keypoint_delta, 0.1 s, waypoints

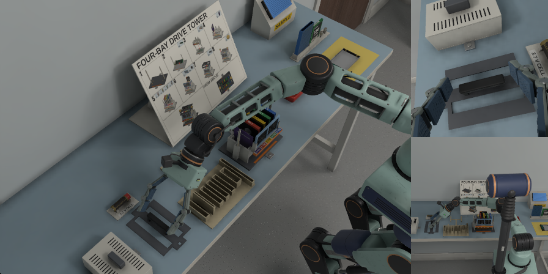R -81 1163 690, -45 70 -54, -77 0 64, 96. Base. Camera 1212, 3 76 64, 100 -4 0

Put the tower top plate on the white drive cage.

R501514499498501502499500503 B500501500
